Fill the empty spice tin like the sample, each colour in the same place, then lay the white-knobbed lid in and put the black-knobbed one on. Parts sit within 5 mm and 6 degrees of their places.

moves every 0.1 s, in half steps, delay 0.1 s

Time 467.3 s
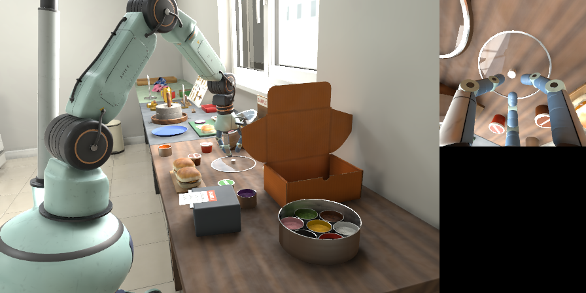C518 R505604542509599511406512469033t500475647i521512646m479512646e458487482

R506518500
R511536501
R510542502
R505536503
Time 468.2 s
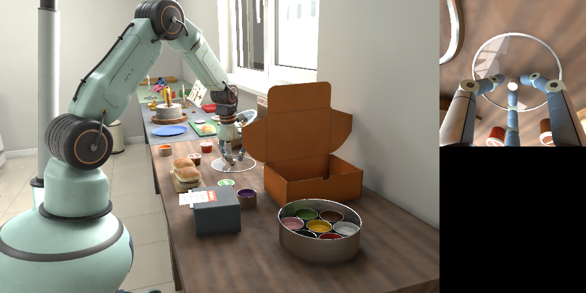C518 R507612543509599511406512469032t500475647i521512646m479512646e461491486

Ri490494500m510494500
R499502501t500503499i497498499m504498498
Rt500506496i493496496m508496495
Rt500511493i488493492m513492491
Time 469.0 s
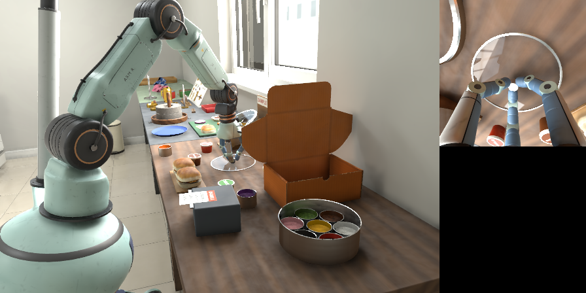C518 R507611543509599511406512469012t500487645i513507645m487508646e461491485

R500450500
R499458499i490495495m511493494
R500468500t500509496i488494494m512492493
R500484500t500511495i487493493m514491492
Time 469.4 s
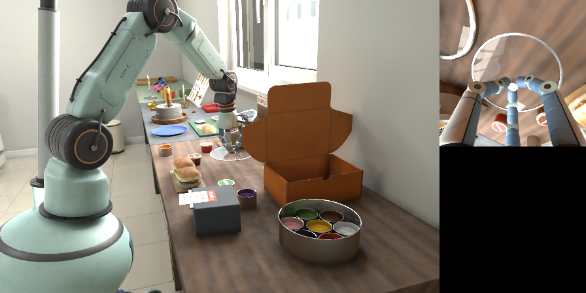C518 R507601543509599511406512469013t500487646i513507645m487508646e458487482

Ri486493492
Rm515491491
hold
R500496500
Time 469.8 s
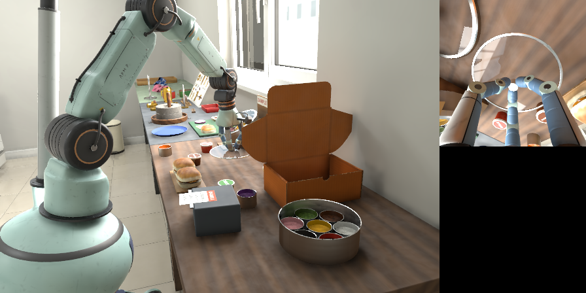C518 R507600543509599511406512469012t500487646i513507645m487508646e457486481

R500476500
R500452497
R495426486500502500500
R488412471500506500500
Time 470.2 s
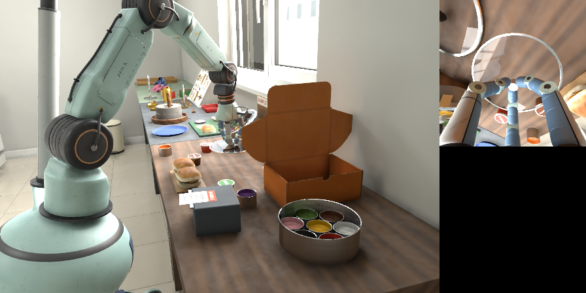C518 R507593542509599511406512469012t500487646i513507645m487508646e456484479

R475424445500510500500
R466442423499512501500
R460466410499516501500
R457486404499518501500
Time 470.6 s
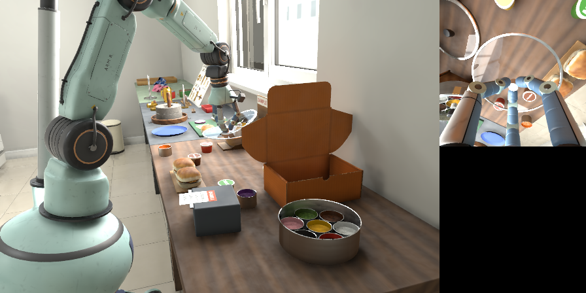C518 R501578529510599510403512477012t500487646i513507645m487508646e446474467

R455496398499518501500
R456500400499518501500
R456500400499518501500i485494492m514490491
R458500401497518500500
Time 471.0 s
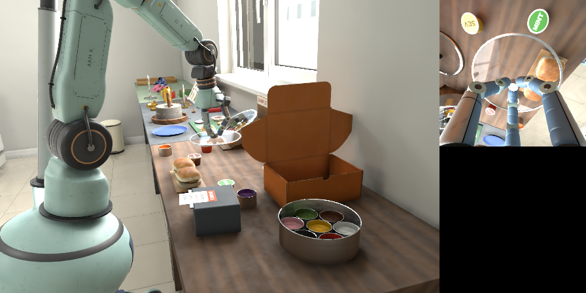C518 R492577507511599509401512491012t500487646i513507645m487508646e434467452

R458500401497518500500
R456500400499518501500
R456500400499518501500
R458500398499518501500
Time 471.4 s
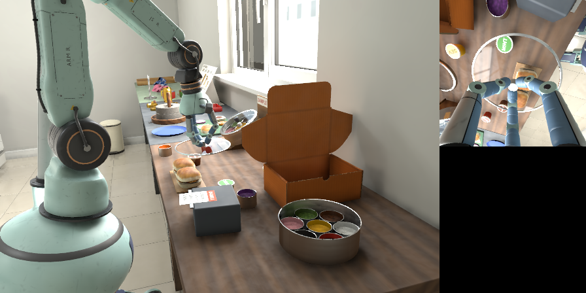C518 R482577485512599507401512504012t500487646i513507645m487507646e419464441

R469500396499520501500
R489500395499520501500
R520500402499522501500
R546500408499522501500
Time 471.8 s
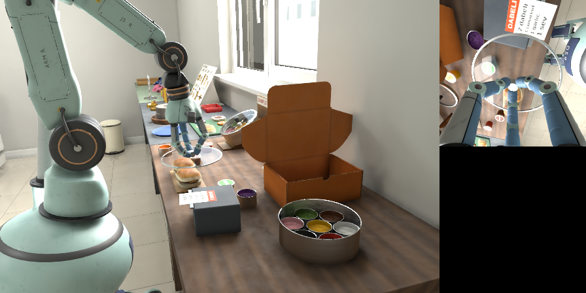C518 R478577463513599506402511518012t500487646i512507645m487507646e402465438

R573500419499520501500
R589500432497520500500
R594500440497518500500
R598500442497518500500
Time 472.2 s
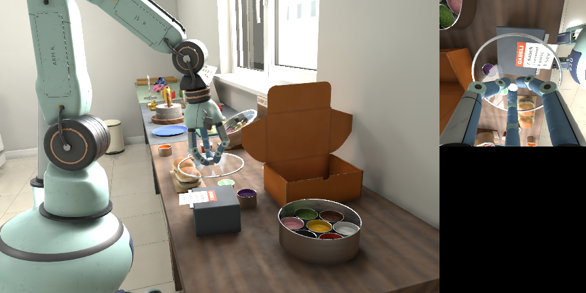C518 R493577447512599504406510533012t500487646i512507645m487507646e411465448

R600500443499518499500
R598500445499518499500
R597500443499518499500
R597500443499518499500
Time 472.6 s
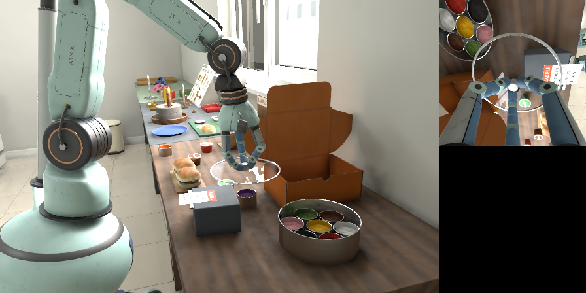C518 R514577435512599502411510545012t500487646i512507645m487507646e432466448

R598500445500518500500
R598502445500518500500
R597506443499518499500
R589514447499518499500
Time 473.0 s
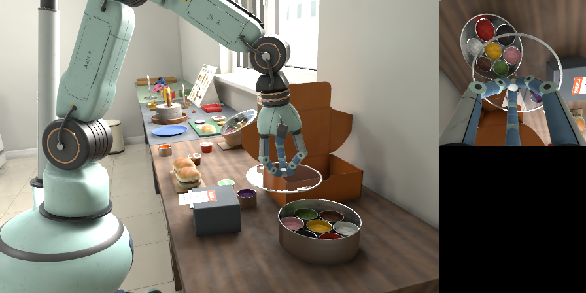C518 R535577423511599501418509557012t500487646i512507645m487507646e451472443

R573540459499514499500
R554566471499510499500
R531564483
R509548495500502497500
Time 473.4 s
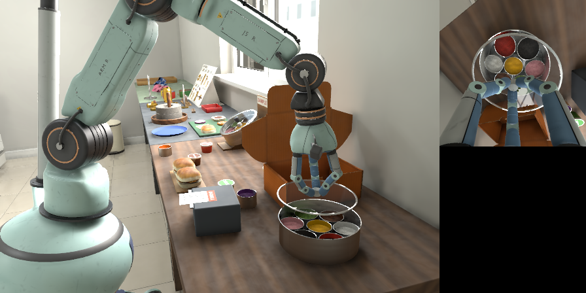C518 R549587414511599499424509564012t500487646i512507645m487507646e468481438

R500526500
R499508501
hold
R500500500
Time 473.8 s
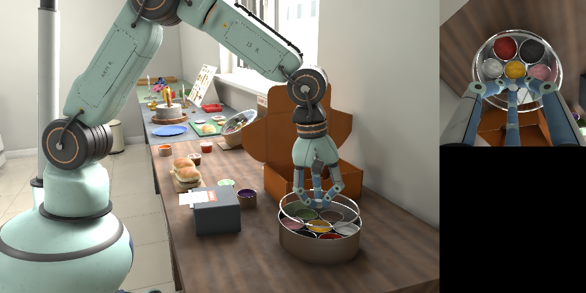C518 R549592414512599499424510565012t500487646i512507645m487507646e471483437

R500502500i486493492
R501510499
R500520497497500500500
R500524497
R501522499
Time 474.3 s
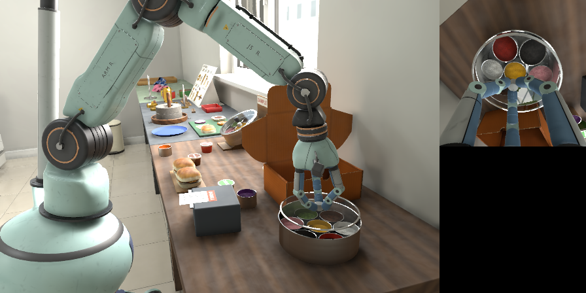C518 R550594414512599498424511565012t500487646i512507645m487507646e472484437

R503520500
R500520500
R500520500
R500520500
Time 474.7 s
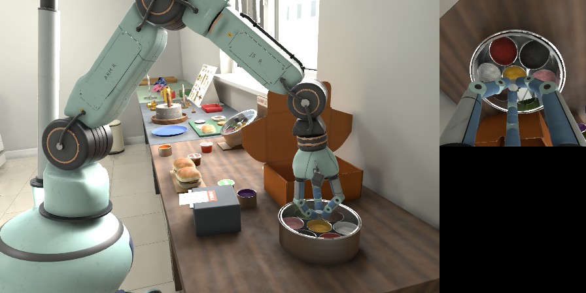C518 R550599414512599498424511565012t500487646i512507645m487507646e474486436

R500520500
R500518500
R500510500
hold
